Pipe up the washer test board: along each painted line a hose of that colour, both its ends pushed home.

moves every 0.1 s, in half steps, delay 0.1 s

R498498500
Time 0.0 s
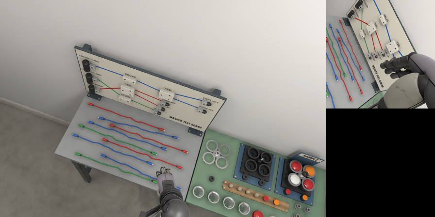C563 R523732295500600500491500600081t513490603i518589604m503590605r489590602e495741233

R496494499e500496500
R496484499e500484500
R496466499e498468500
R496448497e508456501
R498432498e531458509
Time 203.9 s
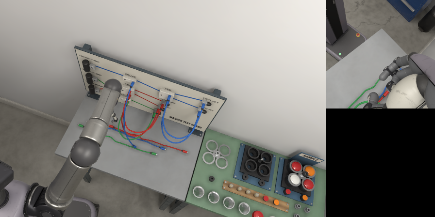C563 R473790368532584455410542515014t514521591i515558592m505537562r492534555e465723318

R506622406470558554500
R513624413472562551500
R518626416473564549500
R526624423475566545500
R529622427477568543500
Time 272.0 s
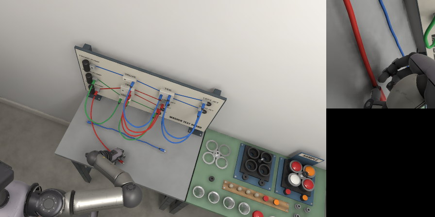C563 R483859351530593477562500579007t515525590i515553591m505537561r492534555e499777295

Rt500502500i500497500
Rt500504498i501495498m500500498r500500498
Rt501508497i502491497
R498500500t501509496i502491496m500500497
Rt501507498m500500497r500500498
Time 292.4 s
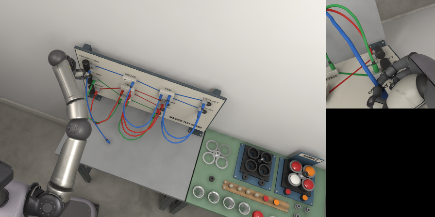C563 R447777423584552515445582518000t514531591i515547592m505538553r492536547e449746348

hold
hold
R504500499503494496500
R508504499507490495500
R510504503
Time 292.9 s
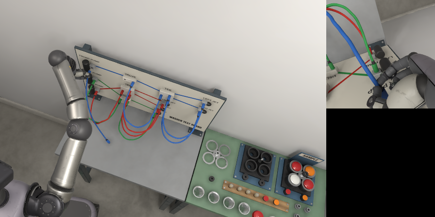C563 R447777423584552517446582518000t514531591i515547592m505538553r492536547e451746347

R509502505504494499500
R505498509
R500498512
R496494514
R492492513
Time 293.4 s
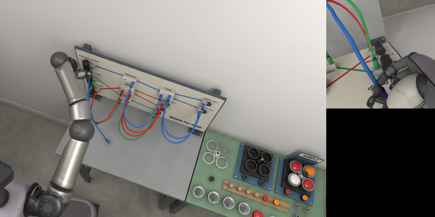C563 R449778425584551521446582518000t514531591i515547592m505538553r492536547e451746347

R490490513
R490492513t501509496i502491495
Rt501510495i502490494
R496498512t501511494i502489493
Rt501513493i501488492
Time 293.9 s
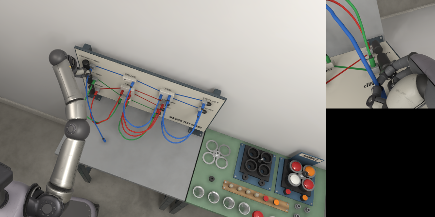C563 R447776427584551521446582518000t516531590i517546592m505538553r492536547e447747348

Rt501514492i501486491
Rt501515492
hold
hold
hold
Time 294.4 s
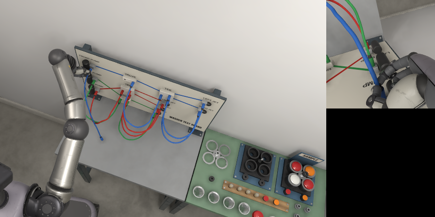C563 R447776427584551521446582518000t515531590i516546592m505538553r492536547e447747349

hold
hold
hold
hold
hold
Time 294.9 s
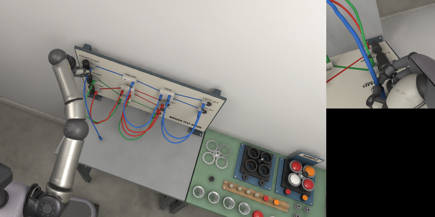C563 R447776427584551521446582518000t515531590i516546592m505538553r492536547e447747349

R503502507508488497500
R505504507515476494500
R508504513522466491500e569496472
R509502522521466493500
R508502529517474494500
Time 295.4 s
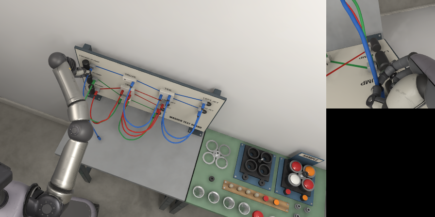C563 R448776427582546534446582518000t516531590i516546592m505538553r492536547e455746345

R509502538
R508502540
R509502536
R502502516
R498502502
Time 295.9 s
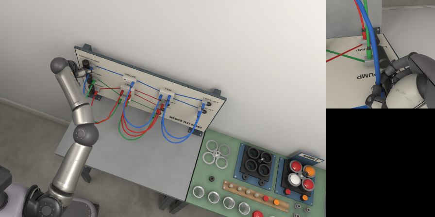C563 R448776429579543544446582517000t516531589i517546591m505538553r492536547e457746345

R497500493
R496500485
R494500485
hold
Rt501513492i502487492
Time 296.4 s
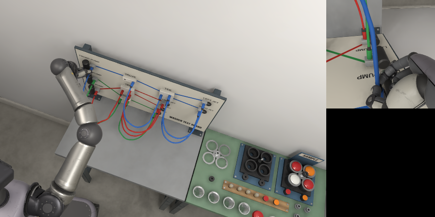C563 R448777428579542544446582518000t516531590i516546592m505538553r492536547e460745343

Rt501515491i503486491
hold
hold
Rt501513492i503488492
Rt500506496i501495496m500500503r500499503
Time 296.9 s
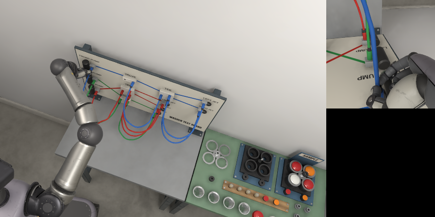C563 R448777428579543544446582518000t515531591i515546592m505538553r492536547e460745342

Rt500497499i500504499m500499505r500497506
Rt499494500i499508500m500499508r500497506
Rt500494500i499508500r500499505
Rm500500504r500501504
Rt500498500i500502500
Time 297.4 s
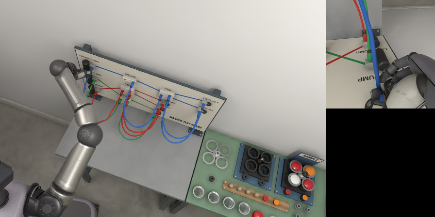C563 R448776427579542544446582518008t514525590i515554592m505537561r492533554e460745342

Rm500500501
Ri500499500m500500501
hold
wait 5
R486492496t500496500i500504500
R477486493
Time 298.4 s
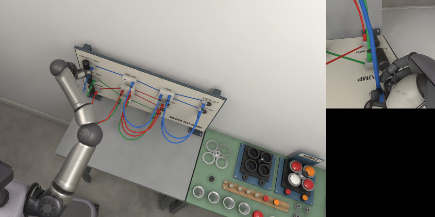C563 R448777427579543544446582518009t514524590i515554592m505537562r492534556e460745342

R471480492t500497500
R469480491
R472482484499506506500
R476484472500514514500e503496496
R477488450500526528500e522496487
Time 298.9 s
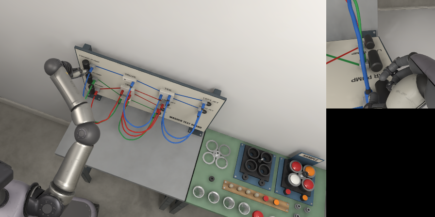C563 R443773425579544542444581519014t514521590i515558592m505537562r492534556e458743342

R478496428500538540500e540498476
R485510413501550549500e558502464
R490524404502556555500e571510456
R496538400502562555500e580518451
R502552401500564555500
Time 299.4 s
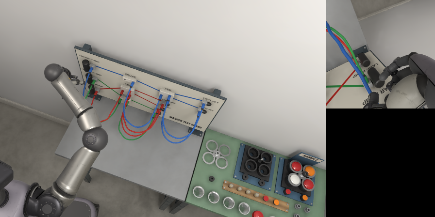C563 R440777409571567519431561539014t514521590i515558592m505537562r492534556e469743336

R508564404498566552500
R512574407497568550500
R515580409495570548500
R519584412493570547500
R521588414493570547500e570560423
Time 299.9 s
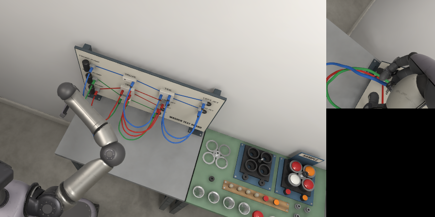C563 R442791390547588491439540568014t514521590i515558592m505537562r492534556e484750324

R524592419493570547500e567566417
R525594425493570547500e559570414
R527594429493570547500
R530596436495570548500
R531598442495570546500
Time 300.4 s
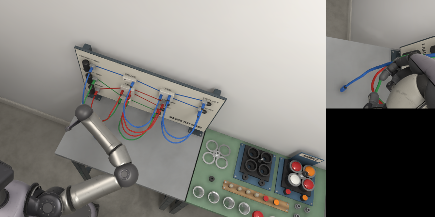C563 R446810375509596473465528590014t514521590i515558592m505537562r492534556e496763307

R533598452497570546500
R536598465499568548500
R539596480501568549500
R543596496501568549500
R544596517503568547500
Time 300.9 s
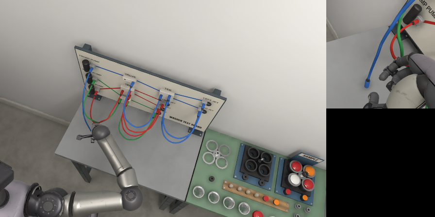C563 R452828369466592478501523597014t514521590i515558592m505537562r492534556e500774289

R544594533503564547500
R538586542504558541500
R530574545505548535500
R517556537504538527500
R506538525503526519500
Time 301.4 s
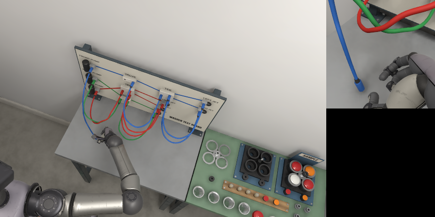C563 R458844377438579498530526592014t514521590i515558592m505537562r492534556e500776290

R500522514
hold
hold
hold
hold
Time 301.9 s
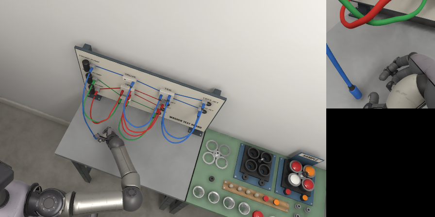C563 R458847379435576502534527590014t514521590i515558592m505537562r492534556e499777292

hold
R482504501508494497500t500504500i500496500
R465512503515490496500t500502500i500497499r500500499
R449520505519486495500t500503500i500497500
R443522506517486496500t500502499i500497499
R449520505512490498500t500506498i501494498m500500498r500500498
R459516504t500499500i500499500m499500500r500500501
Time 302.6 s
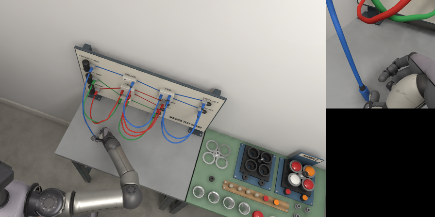C563 R452850380436577505529518594008t514525590i515554591m505537562r492534555e499777296

Rt500503499i500496499m500500499r500500499
R486504502t500498501i499503501m500500501r500500501
hold
Rt500502501i500497501m500500501
Rt500504501
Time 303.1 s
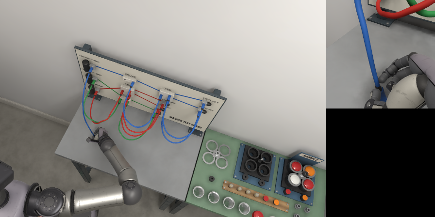C563 R448852380436577506527516595007t514525590i515553591m505537562r492534555e499778297

hold
Rt500504500i501495500
Ri501495500
Rt500498500i500497500
Rt501503498i501496498
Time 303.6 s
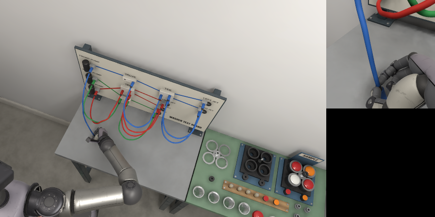C563 R448852380436577506527516595000t514529591i516547593m505537562r492534555e499778297

Rt501509496i501492495m500500497r500500498
Rt501512494i502489493
Rr500500497
R498498500m500500497
Rr500500498
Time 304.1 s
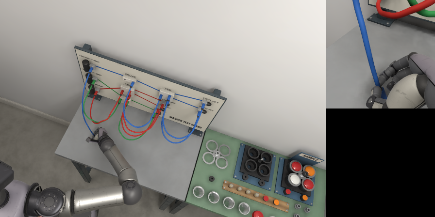C563 R448852380436577506527516595000t515530590i516545592m505537559r492534553e499778297

Rm500500497r500500498
Rm500500497r500500498
hold
Rt501511495m500500498r500500498
hold
R498500500m500501498r500501498
hold
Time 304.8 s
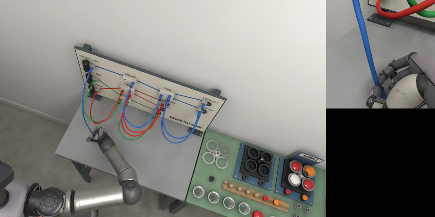C563 R448852380436577506527516595000t515531590i517546592m505537553r492535548e499778297

hold
R497492495497496495500t502514492i502487491r499501499
R496482489493492491500i502486491
R491470478488480482500
R485462467483468475500
R480458459478454469500
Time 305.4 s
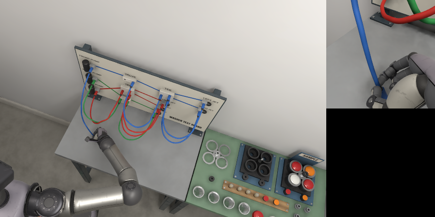C563 R447849378442581497521519596000t515531590i516545592m505538553r491536547e499776296

R476460454475444464500e501482510
R476462454475436462500e497484524
R478462456475434462500
R483460463478432460500
R489456468478432460500
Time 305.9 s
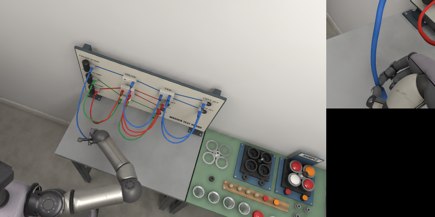C563 R445842368471589466489532594000t515531590i516545592m505538553r491536547e498773300

R495448477480432459500
R502436484480432459500
R512420498482432459500
R523404509482432459500
R535388525482432459500e469448556
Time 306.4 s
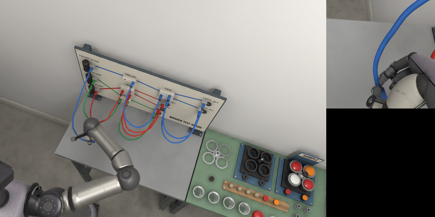C563 R447829365515586451461550577000t515531590i516545592m505538553r491536547e495765311

R545376539482434457500e463446557
R555370553484434457500
R561366564484434457500
R568370575484434459500
R573376583484434459500
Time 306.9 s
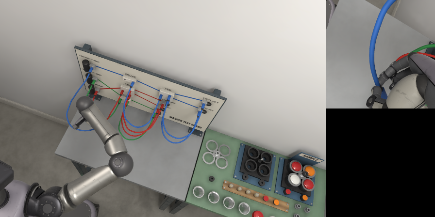C563 R460805376557571459449570550000t515531590i516545592m505538553r491536547e487754321

R575388592486432459500
R576398598488432458500e444464550
R576410604492430458500e449474545
R576420604496432459500e456482538
R566432599501438466500
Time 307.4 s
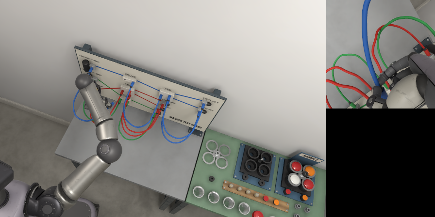C563 R475785396586550487453586522000t515531590i516545592m505538553r491536547e476746331

R558444587504446472500
R541458567507460481500
R528472547506472487500
R514484526505484493500
hold
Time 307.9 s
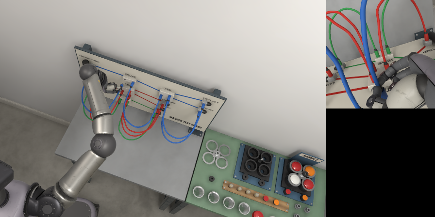C563 R484777409592538512460591513000t515531590i516545592m505538553r491536547e472745333

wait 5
R496498497
hold
hold
R498496502502506502500
R499498506503512505500
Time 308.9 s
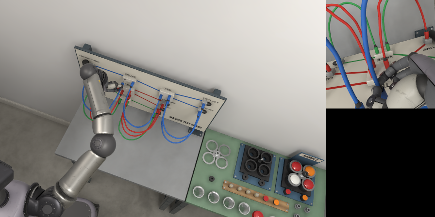C563 R485776410592538513460591514000t515531590i516545592m505538553r491536547e472745333

R501498510
R500498512504508503500
R500498512
R500498512
R500498512
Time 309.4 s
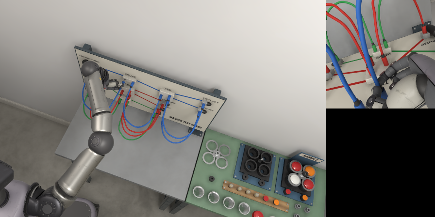C563 R485777412591540509459590518000t515531590i516545592m505538553r491536547e470745336

R500498512
R499498510
R499498510
hold
hold
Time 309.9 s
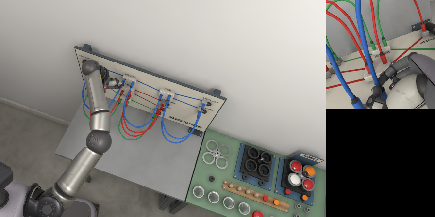C563 R485776414591540509460590518000t515531590i516545592m505538553r491536547e468745337

hold
hold
R502500514
R507500521
R508500529
R507500533
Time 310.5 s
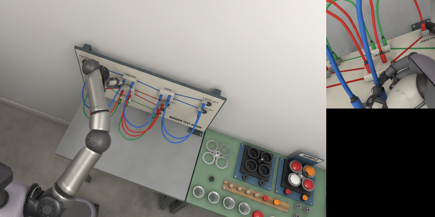C563 R486776414591540509459590518000t515531590i516545591m505538553r491536547e467746339

R507502533
hold
R500502514
R498502502
R495500493e525496479
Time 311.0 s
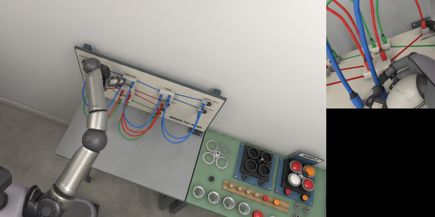C563 R486776415591539509460590518000t515530590i516545591m505538553r491536547e465746340

R494500485
hold
R496498489
hold
Rt502515492
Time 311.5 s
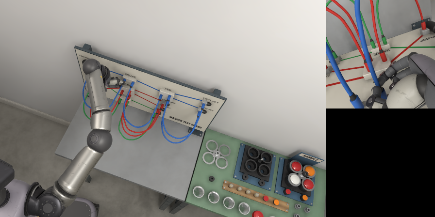C563 R486777415591539509460590518000t515530590i516545592m505538553r491536547e469746337

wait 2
Rt502513493i503488492m500500501
Rt501506496i501496496m500498503r501499503
Rt500498499i500505499m500500505r501499504
Rt500495500i499508500m500499505r501497506
Rt500494500i499508500m500500504r500498506
